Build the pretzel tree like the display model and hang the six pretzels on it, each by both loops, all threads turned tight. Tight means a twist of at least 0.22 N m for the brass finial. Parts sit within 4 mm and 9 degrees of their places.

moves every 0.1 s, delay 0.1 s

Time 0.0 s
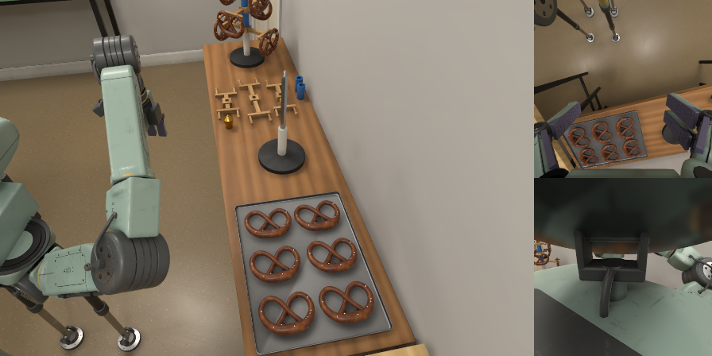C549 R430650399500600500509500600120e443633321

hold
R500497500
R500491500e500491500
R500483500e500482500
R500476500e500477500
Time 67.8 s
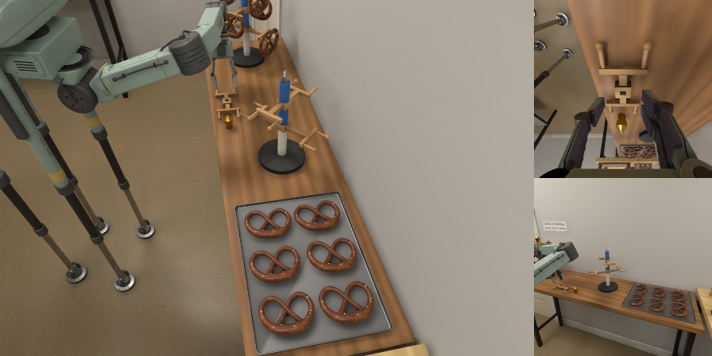C549 R459701546507588454599500514058e445636485

hold
R501509495
R502519489
R503524487
R502522488
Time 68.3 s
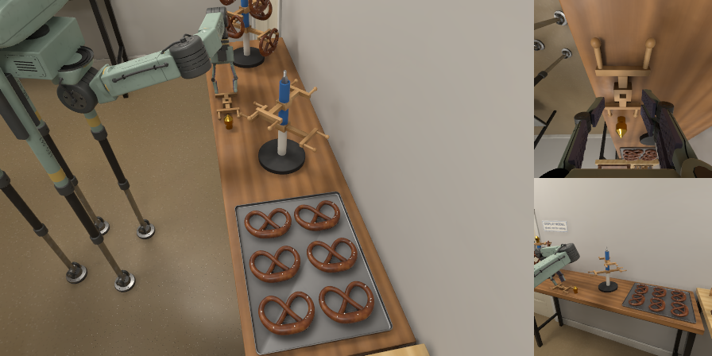C549 R460706543507588454599499514058e445638483

R501518491
R501513492
R501508496
R500503499
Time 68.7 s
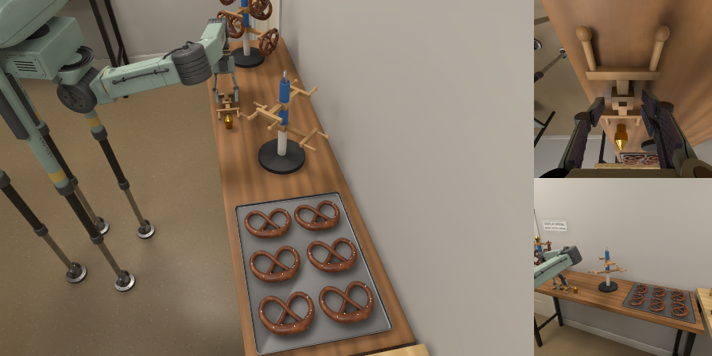C549 R460713539507588454599500514058e446641479

hold
R500500500500500500466
hold
R500500500
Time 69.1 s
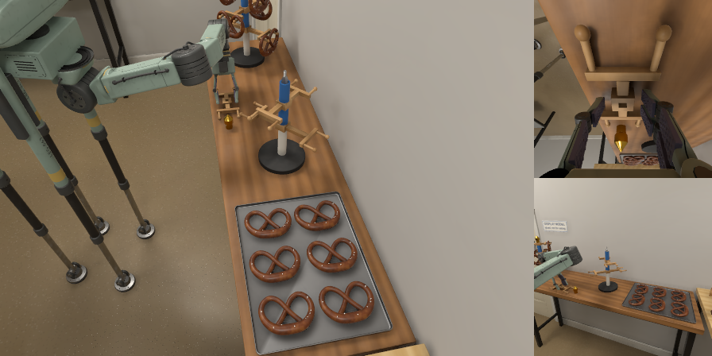C549 R460713539507588454599499514055e446642479

hold
hold
hold
hold
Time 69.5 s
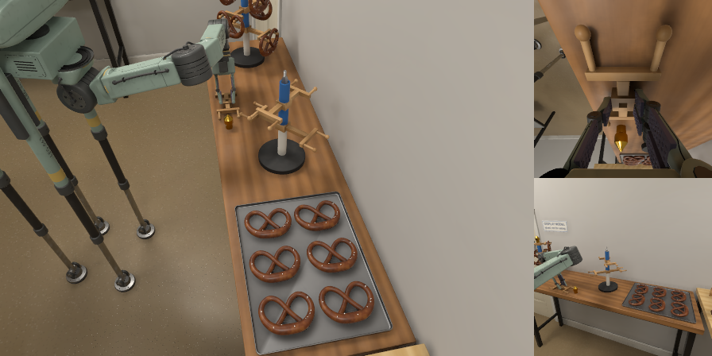C549 R460713539507588454599500514034e446642479

hold
hold
hold
R500490500
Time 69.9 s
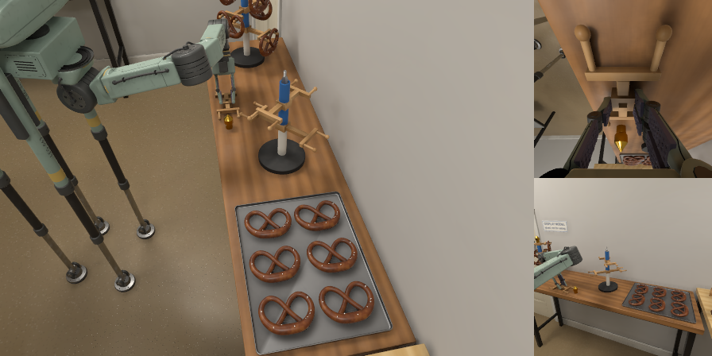C549 R460713539507588454599500514033e446642479

R500479499
R502467496502497500500
R503460491505494499500
R506453484508490498500
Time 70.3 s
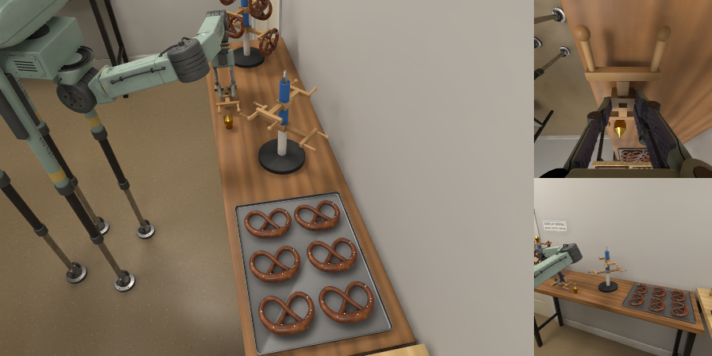C549 R461703538509589456599499517033e445637477

R509449479511486497500
R513448476512484497500
R516451476511484497500
R521451475511484496500
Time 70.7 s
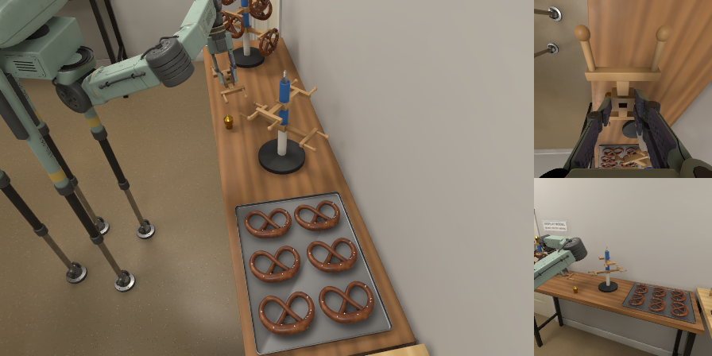C549 R465682529520594474593490536033e437628459

R523453475510485495500
R527454474509485494500
R529457474508485494500
R532460473506486495500
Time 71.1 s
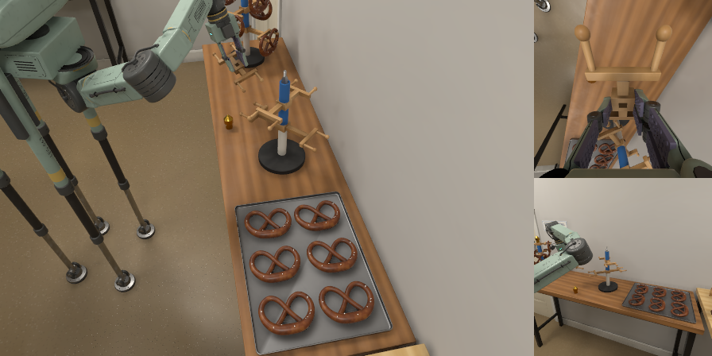C549 R475662518531595494581477554033e428627441

R534462472504488495500
R536464472501489495500
R539466470498490495500
R540469469495492496500
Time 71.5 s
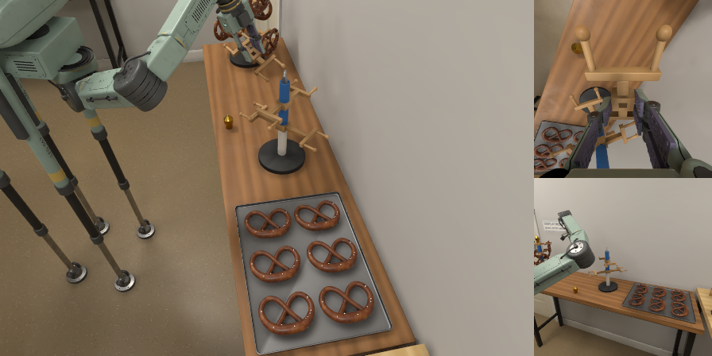C549 R491644504538593505567469567033e423627434

R541471468492494497500
R540474466488495498500
R539476463484497499500
R533480465481499500500
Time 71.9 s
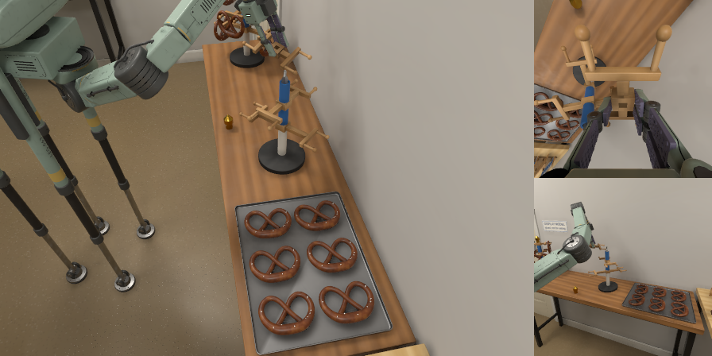C549 R508633489539592493561480576033e425621442

R527483468480500501500
R518488475484500501500
R510493483489501500500
R504497491493501500500
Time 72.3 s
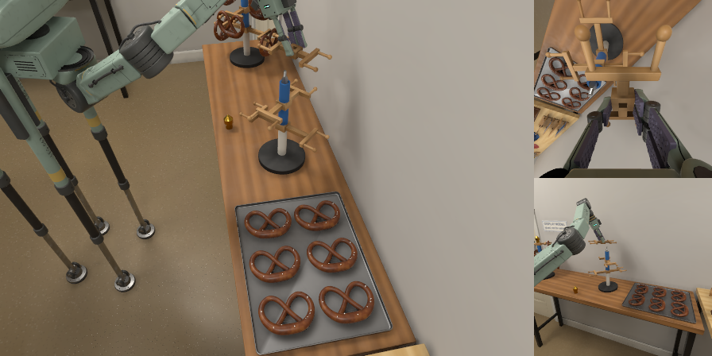C549 R516628479537589475561497579033e427616451

hold
hold
hold
hold
hold
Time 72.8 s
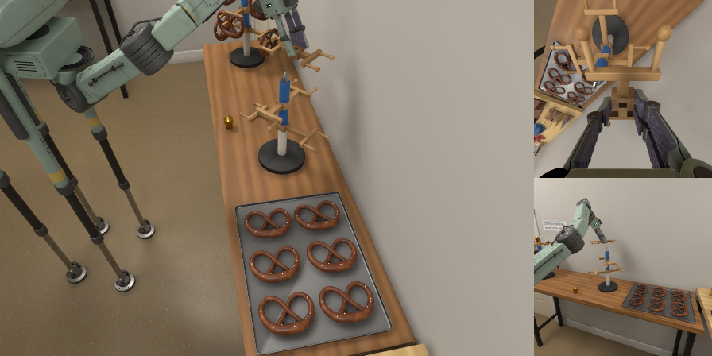C549 R517627478537588471562500579033e427615452

hold
R495501492
R489502482501500500500e492504479
R485502475
R484502474501499500500
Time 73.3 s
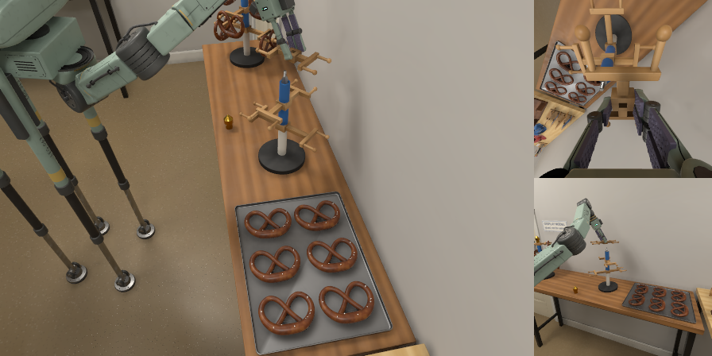C549 R513628471537588471562499579033e423616445

R488503482
R493507490
R498510497
R500511499
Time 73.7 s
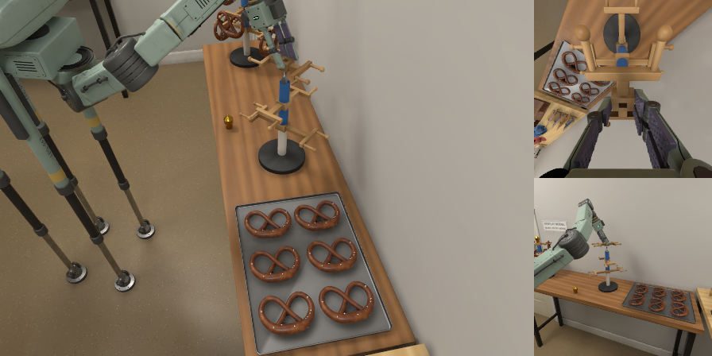C549 R509630466538588472561499579033e420617439

R500510500
R500509500
R500510500
R500510500
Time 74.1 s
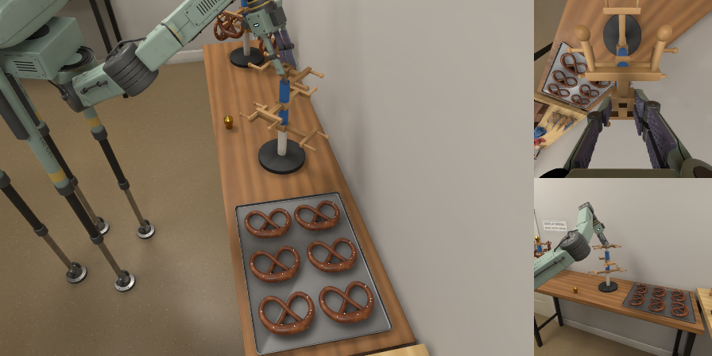C549 R509634466538588472561499579033e420619437

R500510500
R500510500
R500509500
R500507500
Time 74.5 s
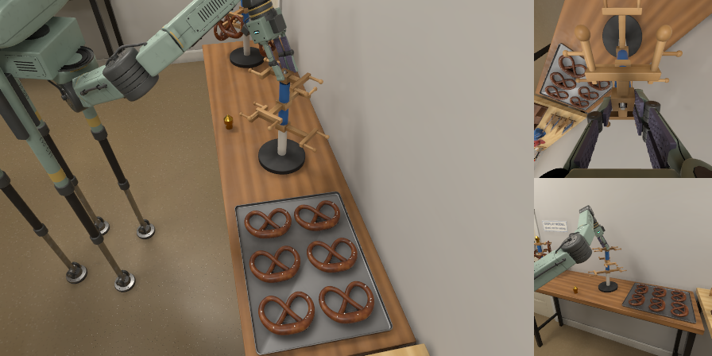C549 R509639466538588472561499579033e419621434

R500504500
hold
hold
R500500500501500500523
hold
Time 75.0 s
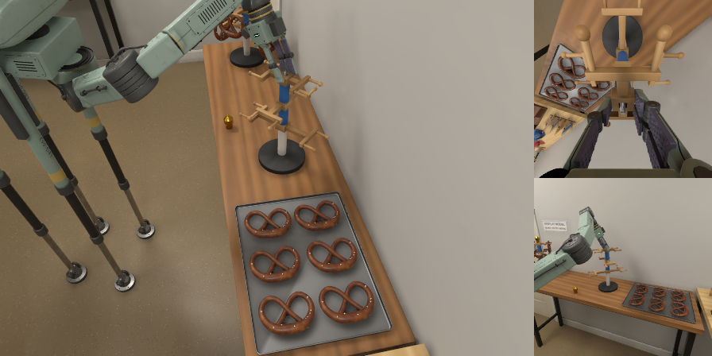C549 R509640466538588472561499579033e419622434

hold
hold
hold
hold
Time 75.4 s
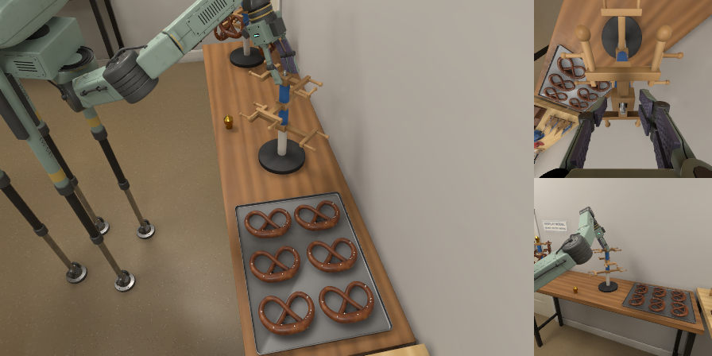C549 R509640466538589473561498579057e419622434

hold
hold
R500491500
R500481501
R497479503500499501500
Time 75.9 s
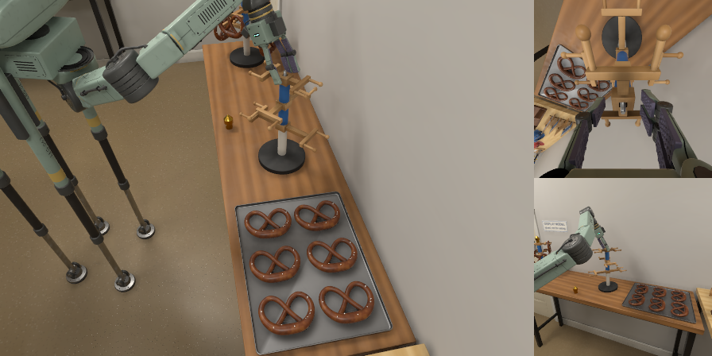C549 R510639466538589473561498579057e419621434

R493483507500498501500
R486489516500494502500
R477494525501490503500
R467499533502486504500
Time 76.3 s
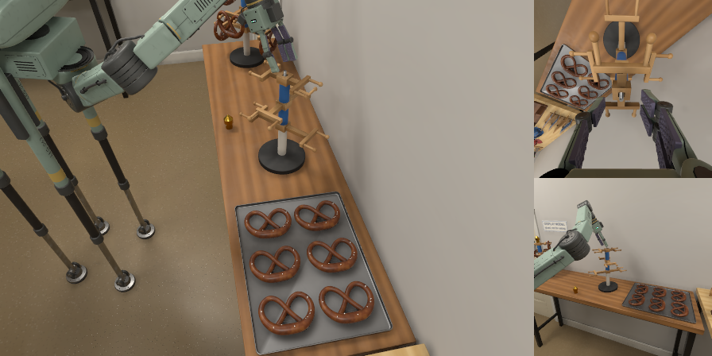C549 R506632470537589475558499582056e419618437

R461504538502482506500e497506491
R460514538502480507500
R461525536502480509500
R465536530502481510500
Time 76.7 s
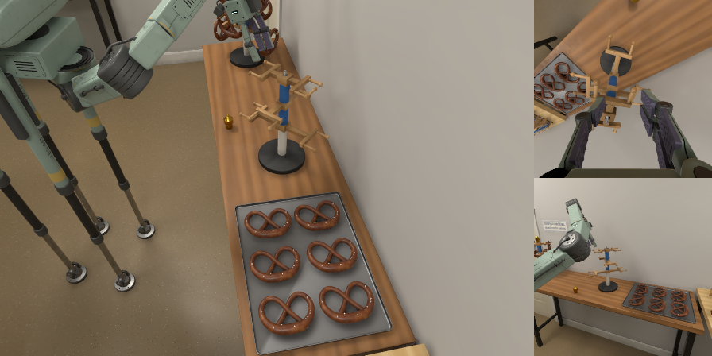C549 R489635487535593487533501595056e417621432

R469545526501482511500
R472552522501484512500
R475555518501486512500e503519491
R479557515501487511500e501516491
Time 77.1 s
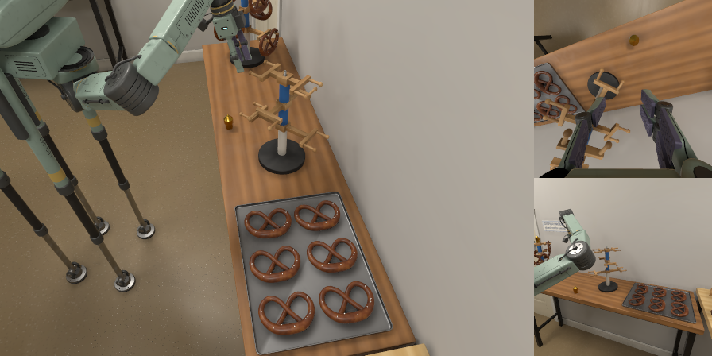C549 R476654497523597496508503600057e420631428

R480558513501488510500
R482559511501490510500
R484558510501491509500
R486554509501492508500
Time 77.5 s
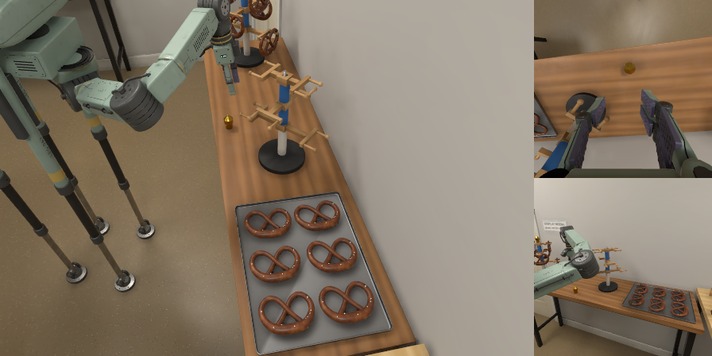C549 R469675502511599499493502600056e421638426

R488546507500494506500
R492535504500496505500
R496520502501497503500
R498509501
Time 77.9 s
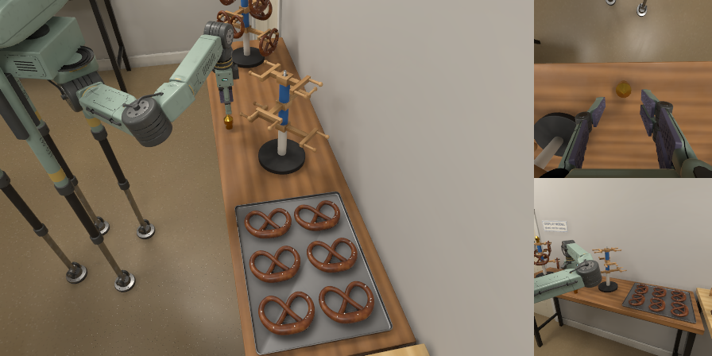C549 R464696505501600500483500599056e425650425

hold
hold
hold
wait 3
R500508500
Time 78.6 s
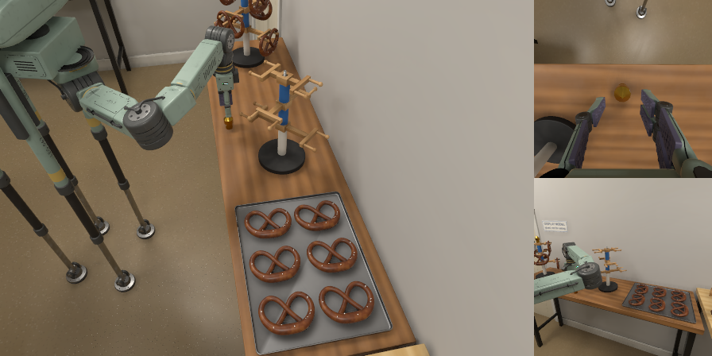C549 R464697505500600500482500598057e424651425

R500518500
R500527499
R500530499499500500500
R500527500
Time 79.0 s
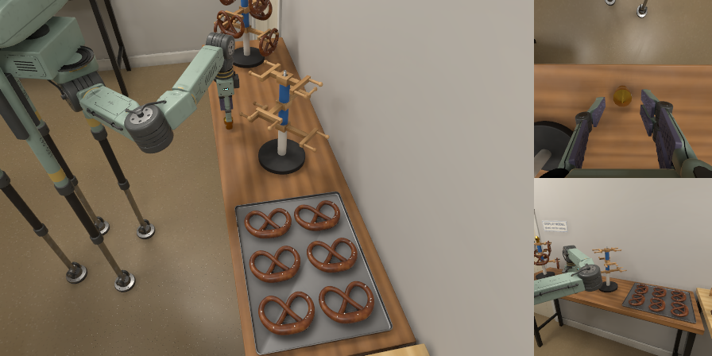C549 R464704505500600500482500598056e424654424

R500521500
R500515500
R500512500
R500507500
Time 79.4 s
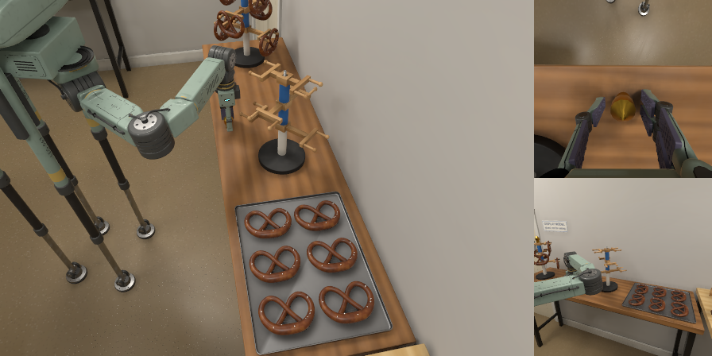C549 R464714505500600500482500598057e425659424

hold
hold
R500499500500500500465
hold
R500500500
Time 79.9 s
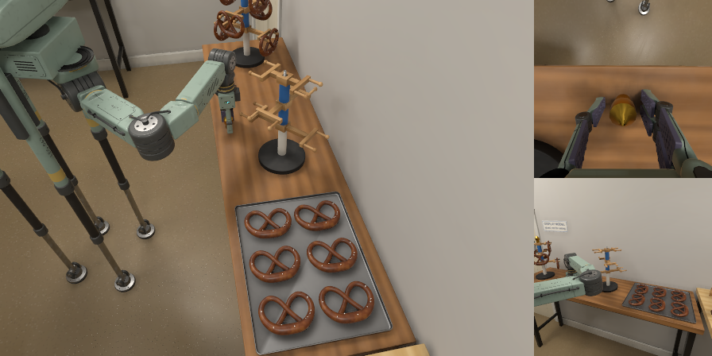C549 R464715505500600500482500598054e425659424

hold
hold
hold
hold
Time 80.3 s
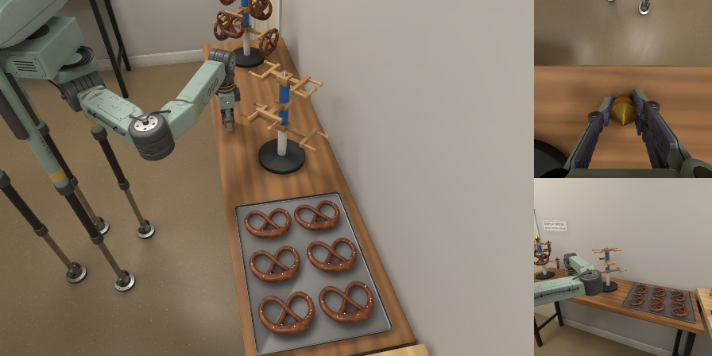C549 R464715505500600500482501598032e425659424

hold
hold
hold
R500490500
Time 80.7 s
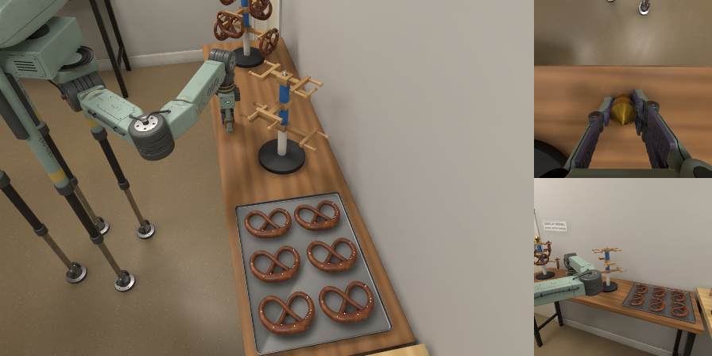C549 R464715505500600500482501598031e425659424

R500479500501500500500
R500465501502499500500
R499455502503499499500
R498447504505498499500
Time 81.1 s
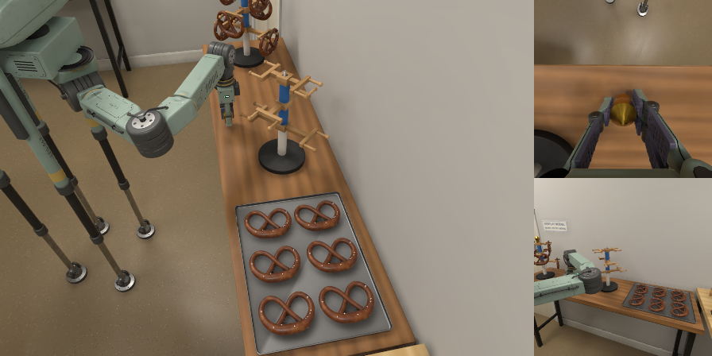C549 R464705505501600502481498598031e424653423

R497443506506497499500
R497441507507496498500
R496441507507496498500e492472501
R496441508507497498500e490467502
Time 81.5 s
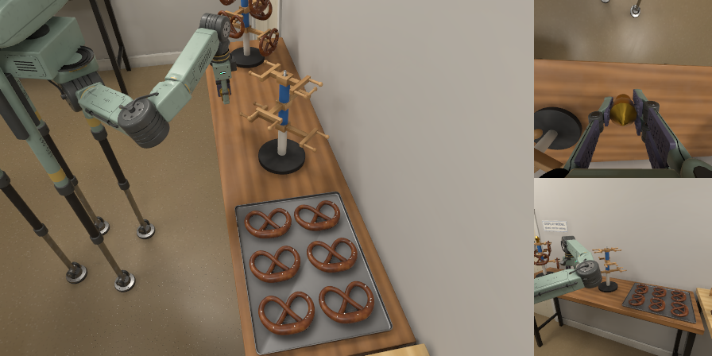C549 R463680508503599511477490597031e421643424

R496441508507497498500e492471504
R496441509507497498500e495477506
R496443508507497498500e498480508
R496442508507496498500e499480510
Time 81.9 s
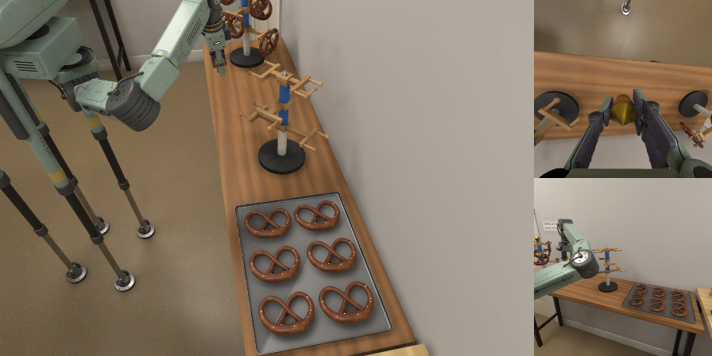C549 R461658511505598520473482595031e419635425

R496442508507496497500
R497448508506497497500
R497455507505498498500
R498467505504499499500
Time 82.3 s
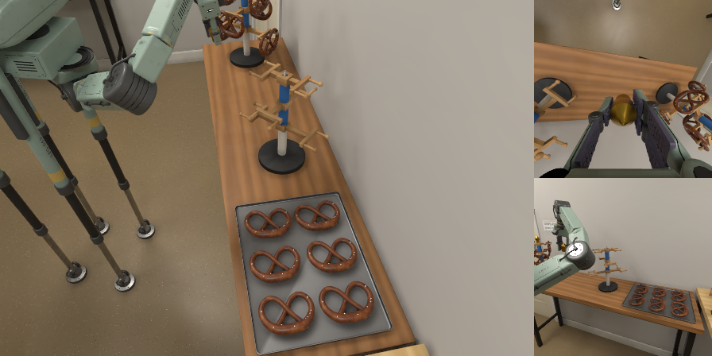C549 R459634514508595529467475591031e419626430

R499481502502499499500
R500491501
hold
hold
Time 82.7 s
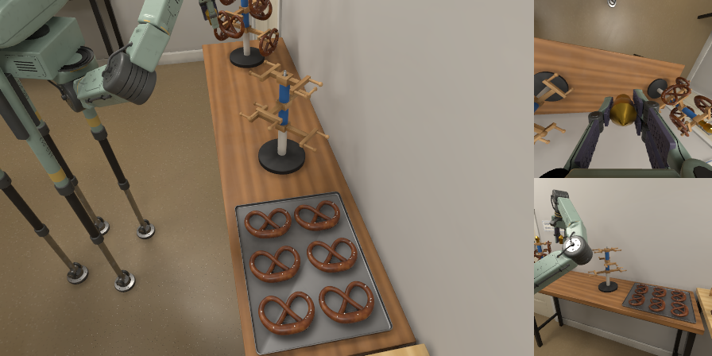C549 R459624515508594533465472589031e419623433

hold
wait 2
B505498500
B515493500
B527487500
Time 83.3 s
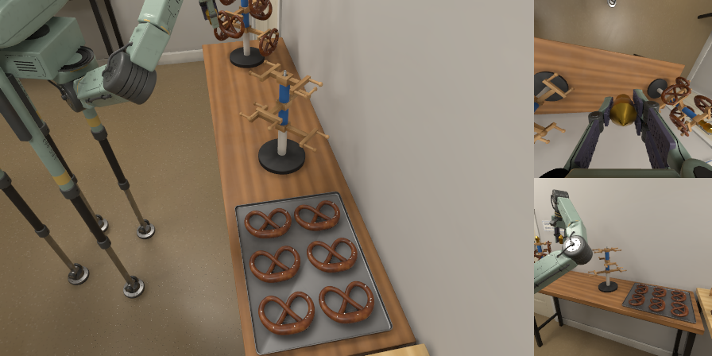C549 R459624515509594533465472589031e419623432

B537481500
B545477500
B552474499
B556473499
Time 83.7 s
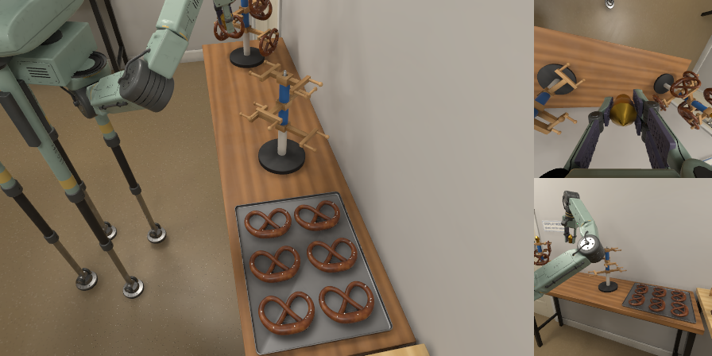C549 R475625504509594533465472589031e438623420

B560471500
B559471500
B557471500
B553473499
